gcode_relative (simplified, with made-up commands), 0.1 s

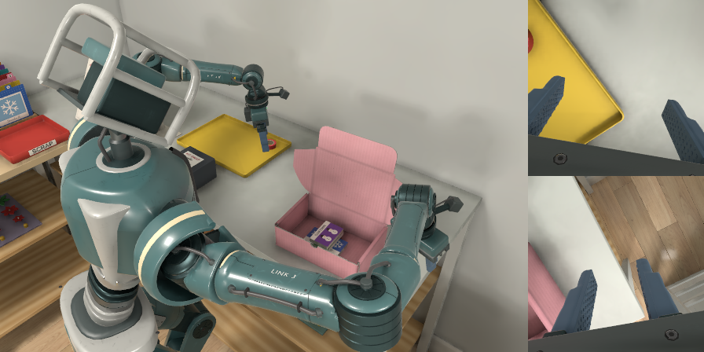R 514 -362 141, 33 -1 -94, 1 -100 1, 40. L 524 266 124, 10 -11 -99, -52 -85 5, 97. Base. Camera -138 -747 882, 44 67 -60, 83 -56 -2

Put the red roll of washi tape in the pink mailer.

T2 G91 G1 X20.4 Y21.2 Z-2.4 A0.5 B0.2 C2.8 S97.1
